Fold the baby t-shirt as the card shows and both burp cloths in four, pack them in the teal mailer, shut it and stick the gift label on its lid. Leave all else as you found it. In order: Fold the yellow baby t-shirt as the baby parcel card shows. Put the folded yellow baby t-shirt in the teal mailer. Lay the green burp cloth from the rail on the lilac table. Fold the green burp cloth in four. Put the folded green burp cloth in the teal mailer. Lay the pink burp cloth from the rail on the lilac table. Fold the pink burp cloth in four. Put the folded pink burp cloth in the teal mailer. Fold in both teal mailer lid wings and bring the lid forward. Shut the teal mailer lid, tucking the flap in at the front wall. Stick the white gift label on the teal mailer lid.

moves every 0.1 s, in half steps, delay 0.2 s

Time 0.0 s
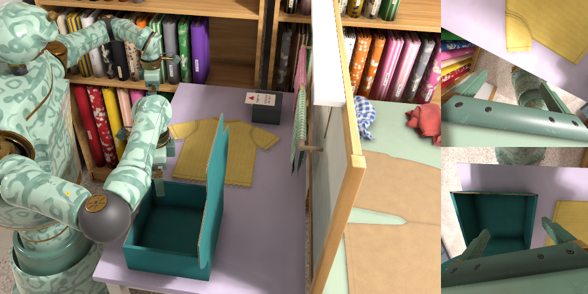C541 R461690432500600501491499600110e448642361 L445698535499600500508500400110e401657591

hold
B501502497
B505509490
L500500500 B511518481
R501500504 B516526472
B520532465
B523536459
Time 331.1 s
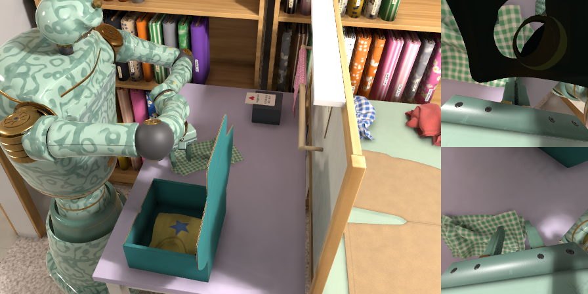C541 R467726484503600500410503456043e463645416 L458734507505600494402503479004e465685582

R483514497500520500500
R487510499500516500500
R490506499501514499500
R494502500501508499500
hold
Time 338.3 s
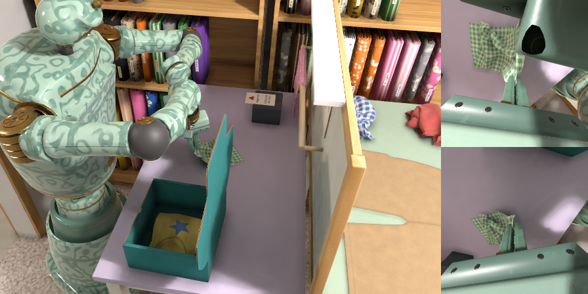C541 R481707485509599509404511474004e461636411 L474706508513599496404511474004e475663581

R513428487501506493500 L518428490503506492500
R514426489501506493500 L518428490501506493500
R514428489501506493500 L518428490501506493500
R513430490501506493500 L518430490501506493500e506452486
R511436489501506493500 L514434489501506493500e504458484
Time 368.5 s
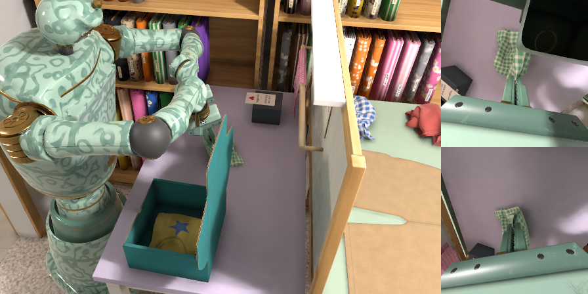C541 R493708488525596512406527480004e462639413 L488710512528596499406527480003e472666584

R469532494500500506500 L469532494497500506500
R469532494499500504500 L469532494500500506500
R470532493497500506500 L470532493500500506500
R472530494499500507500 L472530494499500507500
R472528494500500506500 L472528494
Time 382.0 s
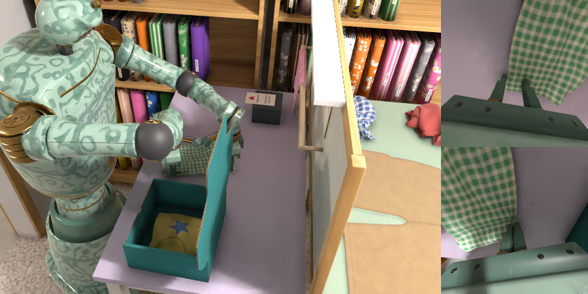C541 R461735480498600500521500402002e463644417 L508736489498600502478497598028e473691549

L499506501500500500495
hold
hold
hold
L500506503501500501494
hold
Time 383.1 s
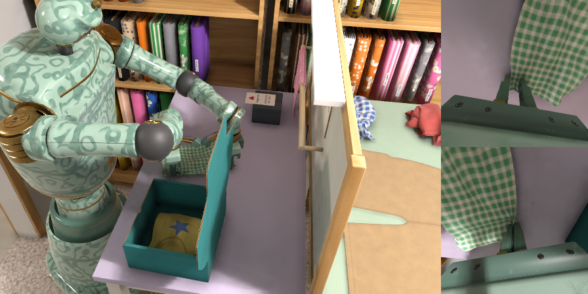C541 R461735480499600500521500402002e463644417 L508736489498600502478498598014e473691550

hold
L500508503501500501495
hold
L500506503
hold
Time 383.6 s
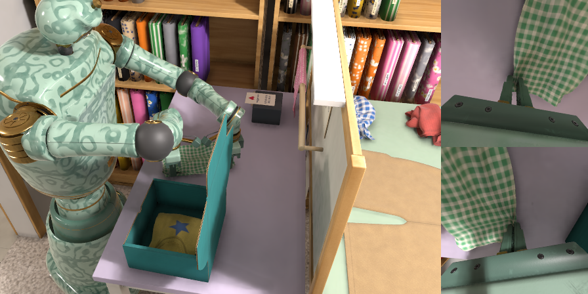C541 R461735480499600500521500402002e463644417 L508736489498600502478498598010e473691550

L499506504500500500495
L499506504500500500495
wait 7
L500508503
hold
hold
L500506503
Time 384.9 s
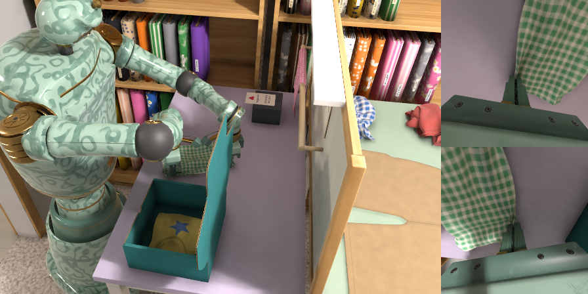C541 R461735480499600500521500402002e463644417 L508736489498600501478498598003e473691550

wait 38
L499508504
hold
hold
hold
R499500501 L500504503503502500500
R499498501 L500502503
R500494500499500501500 L500498503503502500500
R500488500 L499492504
R499482501 L499482504
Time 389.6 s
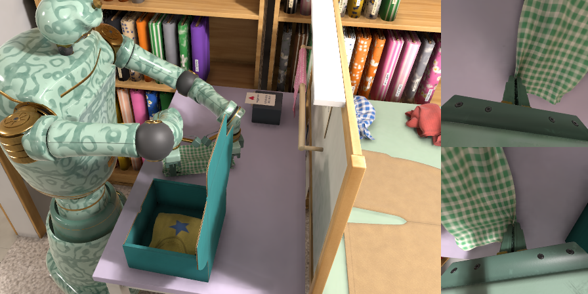C541 R461734480498600500521500402002e463644417 L508736489498600503479497598003e473690550

R496478504 L497476506
R496470510 L497470508499500499500
R496464513 L496464513
R496462516 L496460516
R496460516 L496460516499500501500
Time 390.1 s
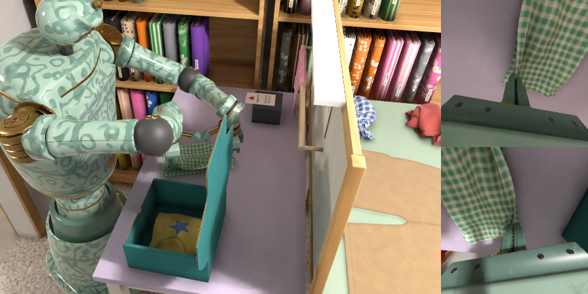C541 R461728482498600499521500402002e463640417 L508729491499600502479498598003e475687553

R497462514 L497462514
R497468514 L496466513499500501500
R497476511 L496474510
R497484508 L496482507
R499492504
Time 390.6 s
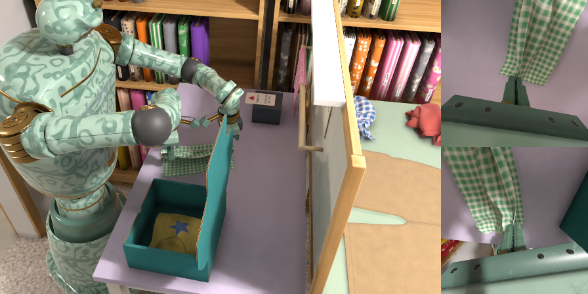C541 R460719485498600499521500402002e462635419 L507721495498600501479499598003e477681558

R500496500
L500500500
hold
hold
hold
R499496501499500499500 L499494501499500499500
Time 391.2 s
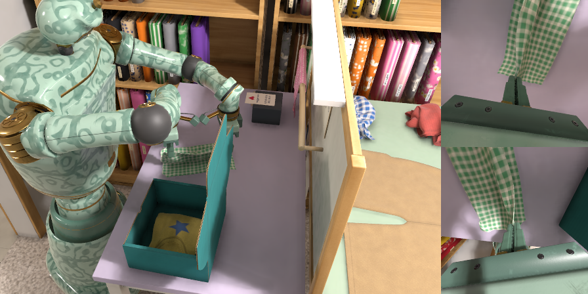C541 R460718486498600499521500402002e462634419 L507720495498600501479498598003e477680558

R499490504499498499500 L499488504497498500500
R499480507499496499500 L499480510496496499500
R500472508497496500500 L500472514496494499500
R501464510496496499500 L499462518
R501458513496496499500 L500456520497496500500
R501454513497494500500 L497452523496494499500e503474525
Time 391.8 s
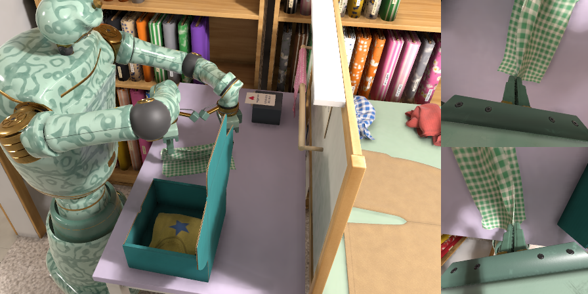C541 R460714487499600497523498403002e462630422 L507715497499600498476501597003e478677563

R500450514497494500500 L499448524496494499500e501472527
R500448514496494499500 L499446524496494499500
R501446513496494499500 L499444524496494499500
R503446511496494499500 L496444524496494499500
R501446510496494499500 L497446523497494500500
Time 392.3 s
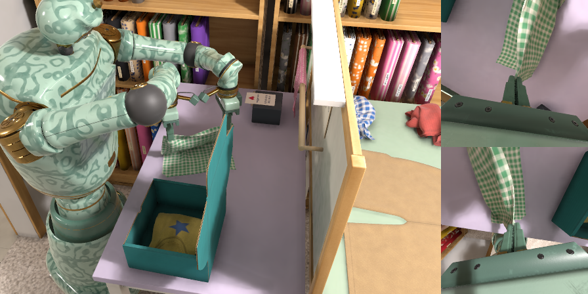C541 R461701490500600494528494404002e459622425 L507702503500600495472505596003e478668570

R499450507497492500500 L496450518496494501500
R500454503497492500500 L496452516494492500500
R501456499497490497500 L496454516496490499500
R503456497497488497500 L496456513497488497500
R503456494496486499500 L496456513497486497500
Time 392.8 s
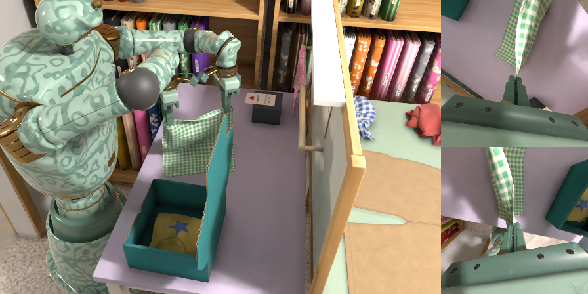C541 R461688492501600491535491407002e456614427 L506689508502600491466509593003e478659576

R506456492496484499500 L496454513496484499500
R507456490496484496500 L496454513496482499500e496474513
R509454489496484496500 L494456511496482499500
R510454484494482497500 L494456511497484497500
R511456483496482499500 L493456513496484496500
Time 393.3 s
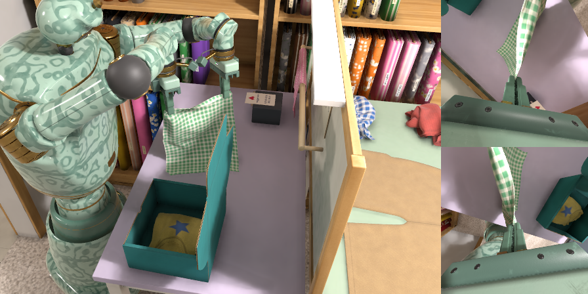C541 R463677490505599488546487412002e451606426 L505677512505599488453513587003e477651580

R511458483496482499500 L493458510494482497500
R511460483494482497500 L494460508496480499500
R513464482494482497500 L493464507496482499500
R513468479496482496500 L493468507497482497500
R514472480496482496500 L493472504494482497500
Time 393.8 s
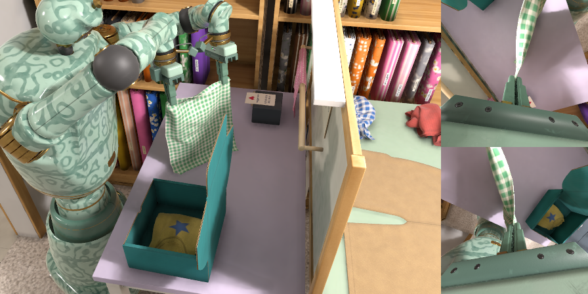C541 R466666486510598485560482422002e447600423 L504667515510598485440518578003e474643584

R514476480496482499500 L493476504494482497500
R516480482496480499500 L493480501497480497500
R516484479497478497500 L493484499499480499500
R520486475499478499500 L489486494499478499500
R523486472499478499500 L487486493499476499500
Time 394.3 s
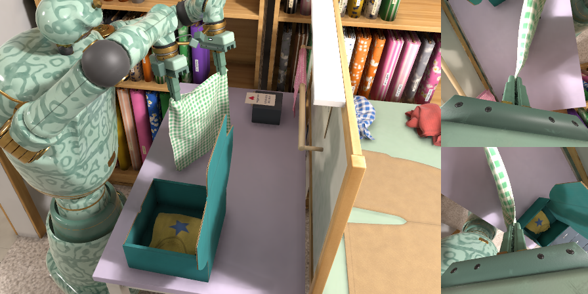C541 R470660481515598484572479434002e444597419 L503661516515598484428522566003e473638586

R527486470499476499500 L489486491501476499500
R527488468500476497500 L490486490500476500500
R528488466500476497500 L489488486499476499500
R528488466499476499500 L489488486499476499500
R528488469499476499500 L487488487499476499500
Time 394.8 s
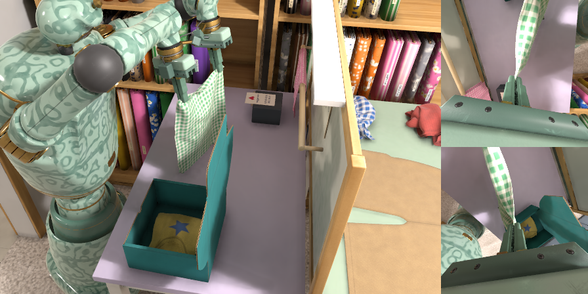C541 R477657473519597488584477451002e442597411 L500657514519597487416523549003e472632584

R527490470499478499500 L487490487499478499500
R526492472499478499500 L489492486499478499500
R524492473499480496500 L492492489500480497500
R520494477499480496500 L492492491500482497500
R516494482499482499500 L492494491499482499500
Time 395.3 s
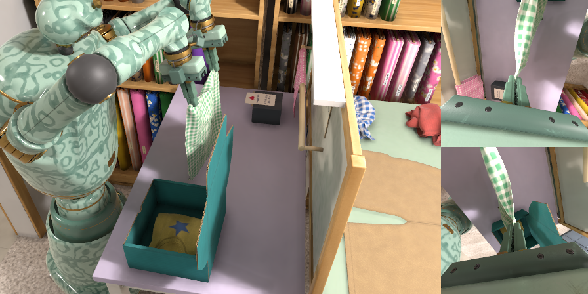C541 R484654465523597491592476469002e440597404 L497655510523597491408525531003e472626582

R510496487500484500500 L494496494499484499500
R507498493500488500500 L497498497500486500500
R503498497499492499500 L499498499500492500500
hold
hold
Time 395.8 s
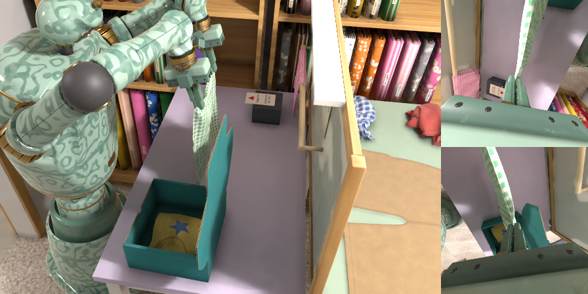C541 R488653462525597494595474483002e440598401 L496654508526596494405526517003e471623580

hold
R499500499 B500501500
B499508500
B498520499
B496532499
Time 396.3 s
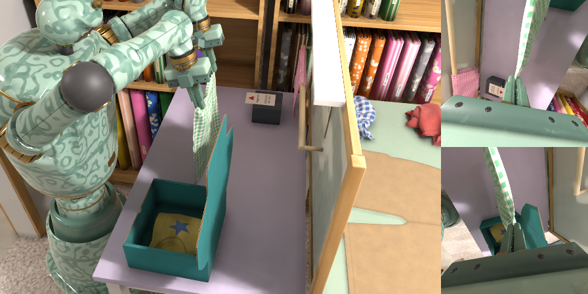C541 R488653462526596494595474483002e440598402 L496654509526596494405526517003e472623581

B496538499
B496536500
B497527499
B498513499
hold
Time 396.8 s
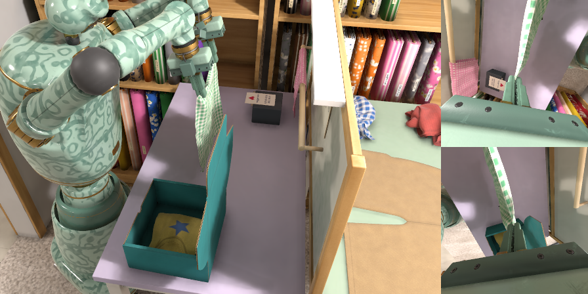C541 R489653479526596493595474483002e441598418 L497654526526596494405526517003e473623598

L497498494
hold
hold
hold
hold
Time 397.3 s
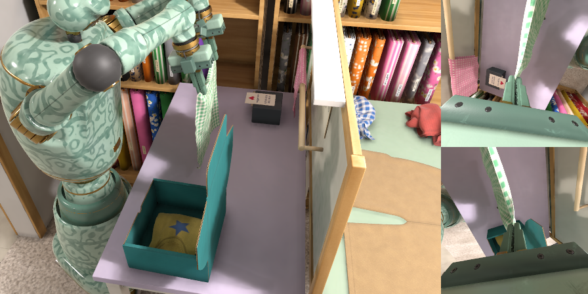C541 R489653479526596494595474483002e440598419 L497654526526596494405526517003e473623598

hold
hold
hold
hold
hold
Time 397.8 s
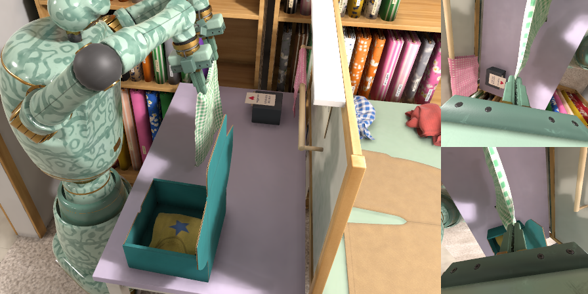C541 R489653480526596494595474483002e440598419 L497654526526596494405526517003e473623598

hold
hold
hold
hold
hold
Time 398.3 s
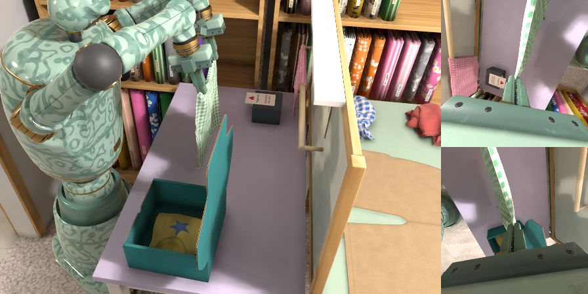C541 R489653480526596494595474483002e440598419 L497654526526596494405526517003e473623598

hold
hold
hold
hold
hold
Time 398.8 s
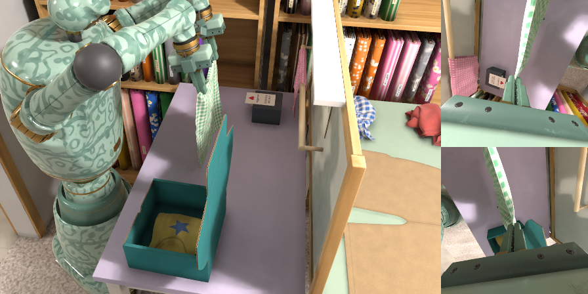C541 R489653480526596494595474483002e440598419 L497654526526596494405526517003e473623598

hold
hold
hold
R501500499 L501500499
R504502496 L503504497
R507506493 L506508494
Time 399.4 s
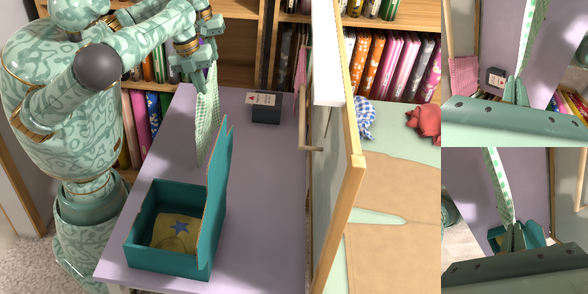C541 R489653480526596494595474483002e440598419 L497654526526596494405526517003e473623598

R510510490 L509510492
R513512490500500503500 L513510490500500503500
R514514489 L514512489
R514516489 L513516490
R511516489 L510516490500498500500
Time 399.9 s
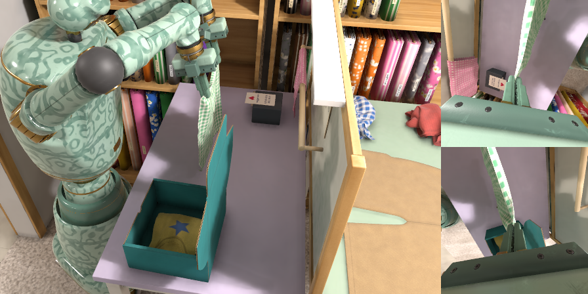C541 R492656477524597494595475483002e442600418 L500657524524597494405525517003e475625596

R507514493500498500500 L507514493
R503512494 L504514496
R500512497500500503500 L500512497500500503500
R496512499 L494512500
R490514501501500504500 L490512501500500503500
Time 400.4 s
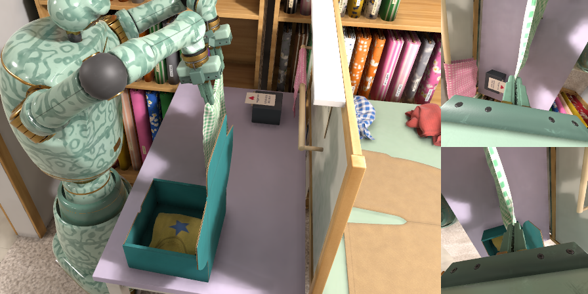C541 R494660475524597494596476483002e443603417 L502661522523597494404524517003e476627594

R484514501 L486514503500500503500
R482512501500500503500 L484512501501500504500
R482512501500500503500 L482512501501500504500
R482512501500500506500 L480512503501500504500
R480512503500500506500 L479514504501500504500
